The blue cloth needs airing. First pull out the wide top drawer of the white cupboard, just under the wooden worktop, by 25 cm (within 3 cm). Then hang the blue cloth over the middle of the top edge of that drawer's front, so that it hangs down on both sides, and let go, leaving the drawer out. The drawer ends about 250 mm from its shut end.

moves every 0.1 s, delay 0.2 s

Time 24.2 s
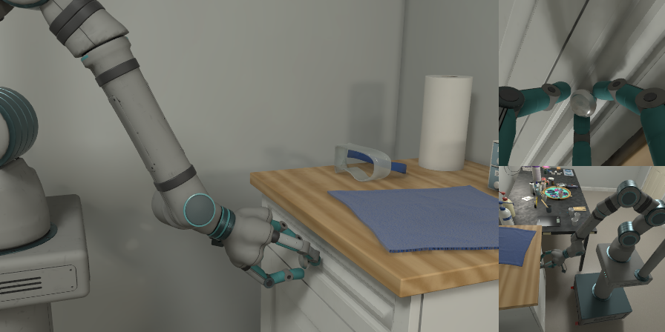C514 R528606486582550529547413517032t500475679i522513680m477513679e423477449

Rt500514492i478487487m523487488
Rt500520490i472484482m528484483
R497500499t500520490
R493499497i474486483
R487499495
R480499493501500501500
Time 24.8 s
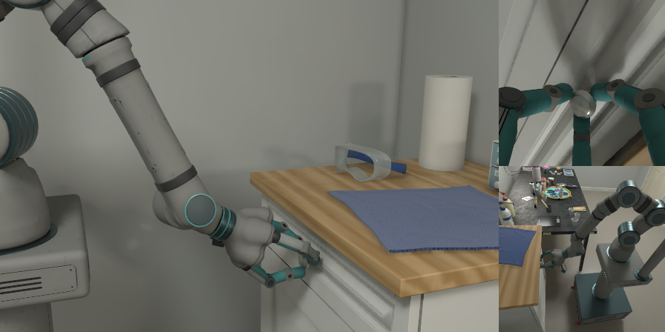C514 R529606486582550529547413517027t500477678i520511678m480512678e423477449

R472499490501500502500i474485483
R467499488501500503500
R463498487501500505500e468490498
R460497486501500508500i477487485m521486486e458489500
R459498485502500509500e466484501
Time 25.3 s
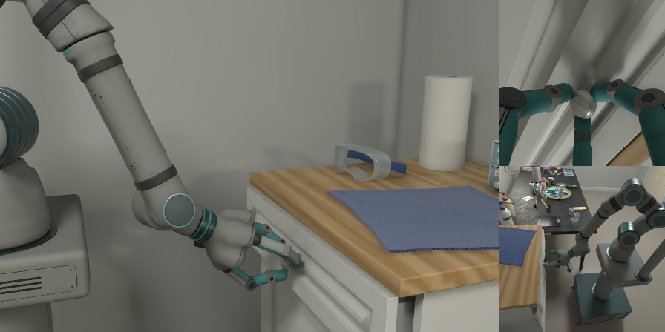C514 R518606482580552530549415516023t500478678i518511678m482511677e417473448

R459498485502500510500
R459497485502499511500t500520489i479489486m518487488
R460497485502499511500
R461497486502499510500t500520489i481489487m514488490
R462497487503499510500m512487491
